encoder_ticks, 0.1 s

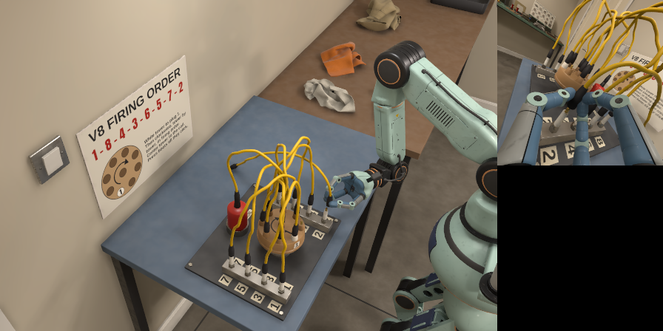R joints 18 57 133 97 97 -109, 367 131 943, 43 90 5, 90 -44 6, 8, tips 0 -17 146, 6 8 141, -5 7 140. Torso joints 292. Base. Camera 118 1008 1904, 37 -63 -69, -86 -51 1
2248,2692,3556,3149,3150,811,8,0,-17,146,6,8,141,-5,7,140,292,0,0,2048

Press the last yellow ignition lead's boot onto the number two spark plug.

2246,2704,3549,3148,3155,800,0,0,9,130,-8,-6,130,8,-5,130,292,0,0,2048
